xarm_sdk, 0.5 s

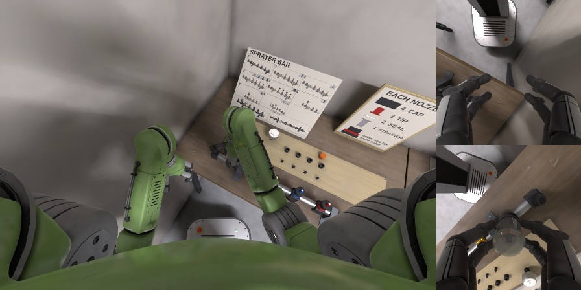R 392 -59 122, 0 0 -100, 94 33 0, 39, tips 19 -28 145, 18 28 145, -18 27 146, -18 -27 145. L 297 151 167, 0 1 -100, -1 100 1, 60, tips 18 38 147, 18 -38 147, -18 -38 147, -18 38 147. Base. Head 0 63. Camera 95 1 810, 45 0 -89, 0 -100 0
right.set_servo_cartesian([391.8, -59.1, 121.9, -179.9, 0.0, 109.1])
right.set_gripper_position(266)
right.move_thumb(18.8, -27.6, 145.2)
right.move_index(18.4, 27.9, 145.5)
right.move_middle(-18.4, 27.1, 145.9)
right.move_ring(-18.4, -26.8, 145.1)
left.set_servo_cartesian([297.0, 150.6, 167.3, 179.7, -0.1, -179.6])
left.set_gripper_position(401)
left.move_thumb(18.1, 37.6, 146.6)
left.move_index(18.4, -37.9, 146.6)
left.move_middle(-18.4, -38.1, 147.0)
left.move_ring(-18.4, 37.7, 146.9)
base.move(0.0, 0.0, 0.0)
head.move(0.1, 63.1)

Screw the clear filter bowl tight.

right.set_servo_cartesian([391.2, -58.4, 122.6, -179.9, -0.2, 176.4])
right.set_gripper_position(296)
right.move_thumb(18.8, -29.5, 146.2)
right.move_index(18.4, 30.7, 146.4)
right.move_middle(-18.4, 30.1, 146.9)
right.move_ring(-18.4, -29.7, 146.1)
left.set_servo_cartesian([296.8, 150.4, 167.4, 179.7, -0.1, -179.6])
left.move_thumb(18.1, 37.8, 146.6)
left.move_index(18.4, -37.6, 146.5)
left.move_middle(-18.4, -38.4, 147.1)
left.move_ring(-18.4, 38.0, 146.9)
base.move(-0.1, -0.1, 0.0)
